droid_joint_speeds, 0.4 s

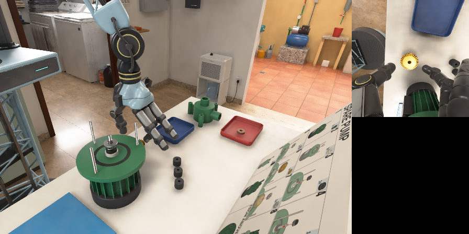R joints 10 34 23 124 -31 26 45, 587 86 67, 2 0 -100, 99 -13 2, 68, tips 0 -51 175, 30 124 158, 0 41 178, -30 123 158. Torso joints 565. Base. Camera 896 -412 467, -29 81 -51, 94 35 3

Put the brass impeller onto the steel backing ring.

[-0.03, 0.04, -0.04, 0.00, -0.03, -0.04, 0.02, 0.56, 0.000, 0.004, -0.001, 0.000, -0.003, 0.004, 0.000, 0.001, -0.001, 0.000, 0.003, -0.005, 0.000, 0.000, 0.000, 0.000]
